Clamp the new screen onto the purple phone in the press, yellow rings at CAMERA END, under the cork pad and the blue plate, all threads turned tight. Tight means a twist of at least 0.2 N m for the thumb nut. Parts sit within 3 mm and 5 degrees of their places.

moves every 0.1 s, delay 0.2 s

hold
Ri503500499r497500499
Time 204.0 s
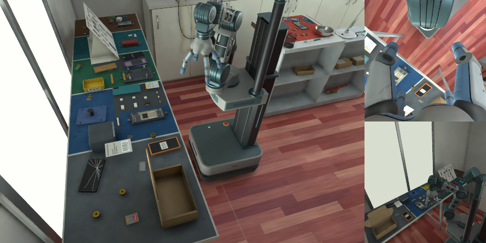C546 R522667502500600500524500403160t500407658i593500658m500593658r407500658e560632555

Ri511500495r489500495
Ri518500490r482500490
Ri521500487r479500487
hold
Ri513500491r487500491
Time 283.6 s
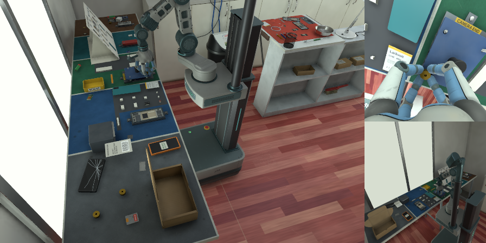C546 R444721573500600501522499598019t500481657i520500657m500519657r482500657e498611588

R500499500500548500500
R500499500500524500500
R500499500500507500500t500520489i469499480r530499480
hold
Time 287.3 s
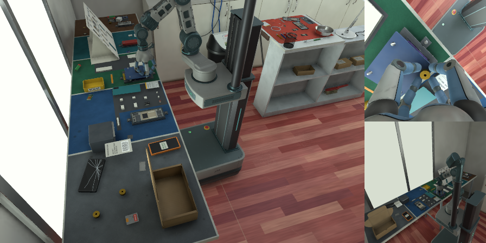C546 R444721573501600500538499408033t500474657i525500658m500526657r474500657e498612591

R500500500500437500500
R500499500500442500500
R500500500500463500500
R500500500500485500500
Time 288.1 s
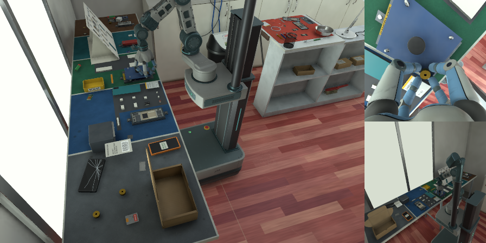C546 R444721573501600500600499506033t500474657i525500658m500526657r474500657e498612591

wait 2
R500501500
hold
R500500500
Ri501500500
hold
R500500500500501500500t500504501i494500500m500496501r504500501
R500500500500502500500i494500500
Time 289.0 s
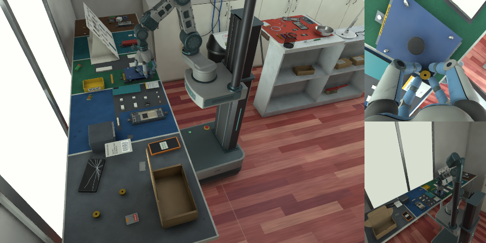C546 R444721573501600500600499505033t500474657i525500658m500526657r474500657e498612590

R500500500500503500500t500504500m500496500r505500500
R500500500500504500500t500506500i494500500m500495500r506500500
R500500500500508500500t500506500i499500500m500494500r506500500
R500500500500514500500t500501500r501500500
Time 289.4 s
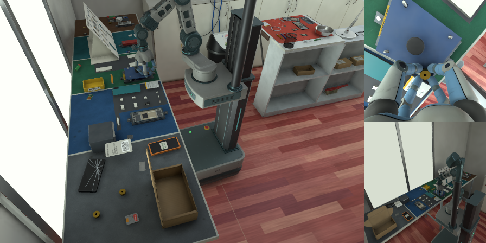C546 R444721573501600500600499503026t500478658i521500658m500523658r478500658e498612590

R500501500500527500500t500505497i491500496m500493497r508500496
R500501500500544500500t500513492i477500488m500481489r520500488
R500501500500555500500t500520489i469500481m500472482r529500482
R500500500500560500500t500522487i466500478m500469479r532500479e501501502
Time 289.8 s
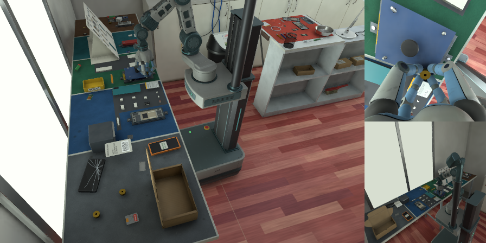C546 R443721573500600500598500481021t500479658i521500658m500520659r480500658e498612590

R500500500500561500500t500521488i467500479
R501500500500561500500m500470480
R500500500500561500500
R500500500500561500500
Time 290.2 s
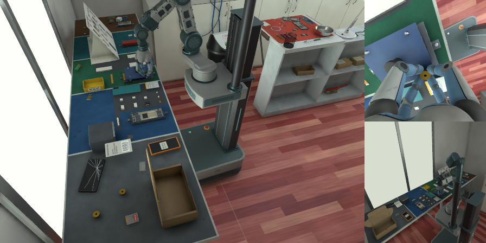C546 R443721574500600500553500415018t500481657i519500657m500519657r481500657e498612591

R500500500500560500500
R500500500500560500500
R500500500500561500500
R500500500500561500500
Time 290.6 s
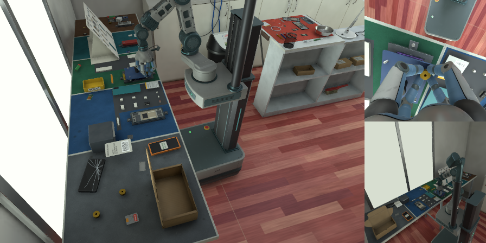C546 R443721574500600500469500405018t500481657i519500657m500519657r481500657e498612590

R500500500500561500500e501501502
R501500499500561500500
R501500500500561500500
R500500499500561500500
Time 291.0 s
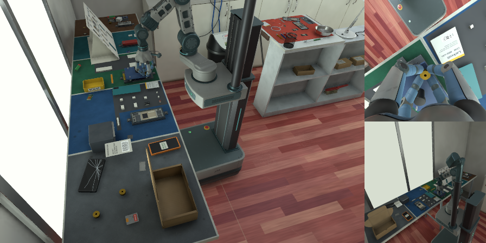C546 R443722574500600500407500463018t500481657i519500658m500519657r481500657e498612590

R500500500499561500500
R500500500499560500500
R500500500500561500500
R497500502501563500500t500515492m500465478r532500479
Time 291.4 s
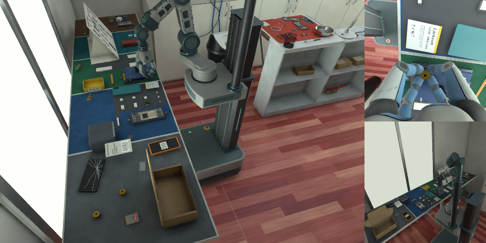C546 R444721573500600500412500547018t500482657i519500658m500519657r481500657e498612590

R498500502500562500500
R499500502500562500500m500464477
R499500502500561500500e499500500
R500500502501561500500
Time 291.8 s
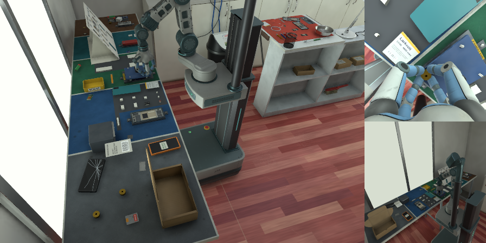C546 R444721573500600500478500598019t500484656i519500658m500522658r481500657e498611588

R501500502501561500500i467501478m500466478r532501479
R501501502500561499500i467501478r532501479
R502500502500548499500i467501478r532501479
R502500501500525500500i467502478r532502479
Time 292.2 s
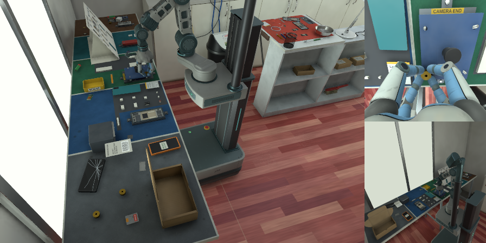C546 R443721573500600500561500579018t500484656i519500658m500521658r482500657e498611588

Ri467502478m500465477r532502479
R502500501500501499500i467502478m500466478r532502479
Ri467502478r532502479
Ri467502479r532502479
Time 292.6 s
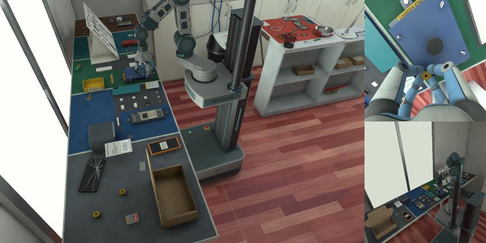C546 R443721573499600500589501546018t500484656i519500658m500521658r481500657e498611587

Rt500512494i474502485m500473484r525502485
R503500501500498500500t500504498i491501496m500490496r509501496
R503500501500492500500t500499500i501500500m500501500r499500500
R502501501500472500500t500497500i503500500m500503500r497500500
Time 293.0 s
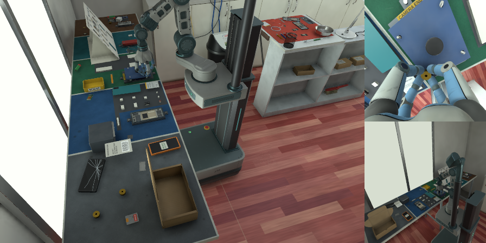C546 R443721573500600500589500546019t500484656i519500658m500522658r481500657e497611587

R502501501500451499500t500496500i504500500m500505500r495500500
R501501501500439499500
R501501500500437500500i503500500m500503500
R500501500500437500500i503500500m500502500
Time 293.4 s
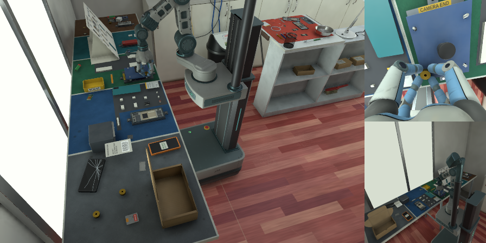C546 R444721573500600500558500581027t500479657i522500658m500525658r477500658e498611587

R500500500500437500500i503500500e500502506
R499500500500437500500
R500500500500437500500m500501500
R500500500500437500500t500499500i502500500m500499500r499500500
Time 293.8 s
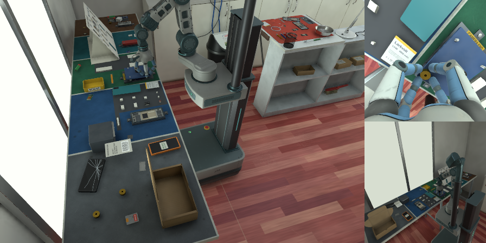C546 R443721573500600500472499596030t500478656i525500658m500527658r476500658e498611589

R500500500500438500500i501500500
R500500500500438500500m500498500
R500501500500437500500t500499500i499500500
R500501500500437499500t500498501
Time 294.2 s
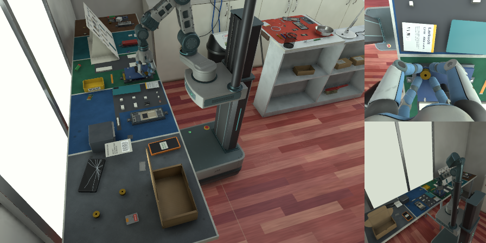C546 R444721574499600500408499538030t500477656i527500658m500527658r475500658e498611590

R500500500500438499500
R500500500500438500500
R500500500500438500500
R500500500500437500500
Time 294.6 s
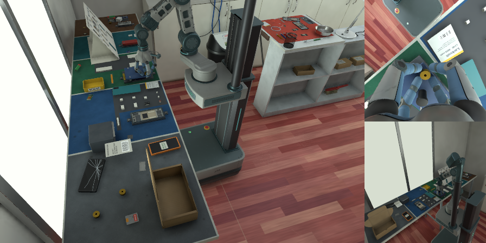C546 R444721573500600500412500452030t500476657i526500658m500525657r475500657e498612590

R499500500500437500500
R500500500500438500500
R501500500500438500500
R500500500500438500500
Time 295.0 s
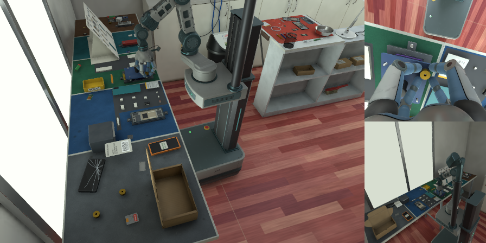C546 R443721573500600500484500401031t500476657i526500658m500525658r475500657e498612590

R500500500500438500500
R500500499500437500500
R500500499500437501500
R500500500500438501500
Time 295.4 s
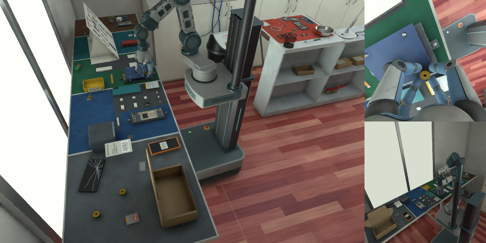C546 R444721574501600500566499425031t500476657i526500658m500525658r475500657e498612590

R500500501500442500500
R500500500500462500500
hold
R500500500
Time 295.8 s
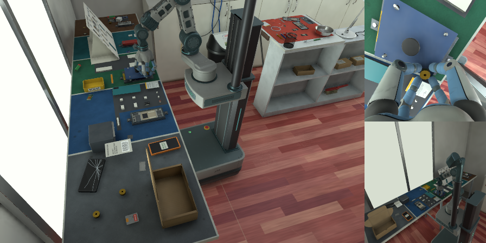C546 R444721573500600500600500500031t500476657i526500658m500525658r475500657e498612590

hold
hold
R500500500500501500500t500504500i495500500m500495500r505500500
R500500500500502500500
R500500500500504500500t500505500i495500500m500494500r505500500e501503502
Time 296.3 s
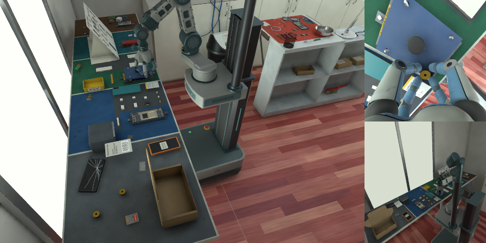C546 R444721573500600500600500505031t500476657i525500658m500525658r475500657e498612590

R500501500500506500500t500499500i495500500m500500499r505500500
R500501500500511500500t500501500i498500500m500497499r501500500
R499501500500519500500t500507497i491500496m500489495r509500496
R500501500500535500500i490500495m500488495r510500495
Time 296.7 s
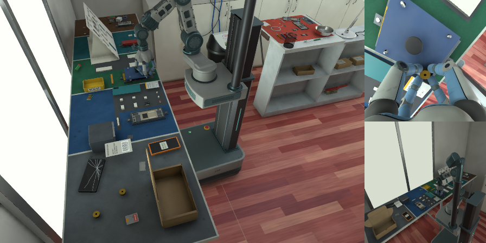C546 R444721574500600500600500500026t500478658i521500658m500523658r479500658e498613591

R501501500500551500500t500507497i488500494m500488495r512500494
R500501500500559500500t500508497i488500494m500488495r513500494
R500500500500560500500t500508496i487500493m500488494r514500493
R500500500500560500500t500509496i486500493m500487494r515500493
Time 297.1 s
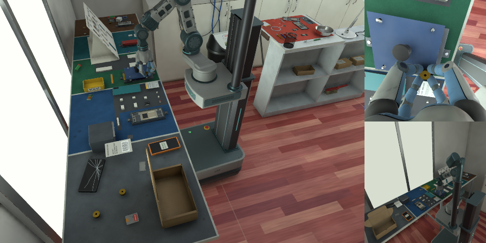C546 R444721573500600500589500455021t500480657i520500657m500520657r480500658e498612591

R500500500500561500500t500510495i484500492m500485493r516500492
R500500500500561500500m500484492r517500491
R500500500500560499500t500511495i482500491m500483492r518500491
R500500500500560499500t500512494i481500490m500482491r519500490e500501502
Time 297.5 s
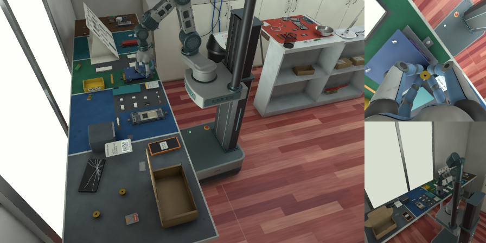C546 R443721573500600500523500403020t500480657i520500657m500520657r481500657e498612590

R500500500500560500500i480500489m500480490r520500489
R501500500500560500500t500513493i479500488m500480489r521500488
R500500500500561500500t500514493i478500488m500478488r522500488
R500500500500561500500i477500487m500477487r523500487
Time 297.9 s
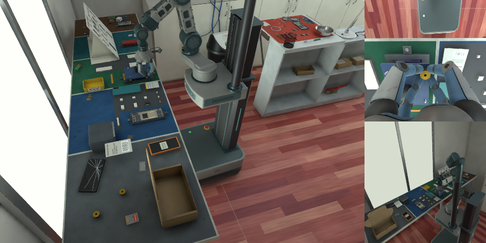C546 R443721574500600500441500419020t500481657i519500657m500519657r481500657e498612590

R501500500500560500500t500515492i476500486m500476486r524500486
R500500500499560500500t500516492i475500486m500475486r525500486
R500500499499560500500t500517491i474500485m500474485r526500485
R500500499500561500500i473500484m500473484r527500484
